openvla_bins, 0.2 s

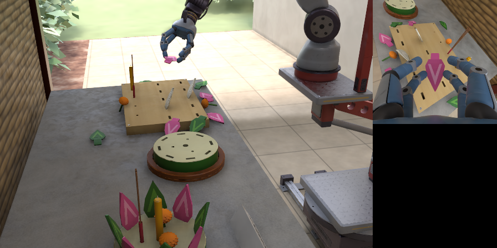R -49 -260 1489, -36 86 -36, -93 -34 13, 50, tips 18 -33 147, 18 33 147, -18 26 151, -18 -25 151. Base. Camera 1379, -2 -90 -43

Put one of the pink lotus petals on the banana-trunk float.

126 141 87 162 110 135 101 128 128 128 128 128 128 128 128 128 128 128 128 128 128 128
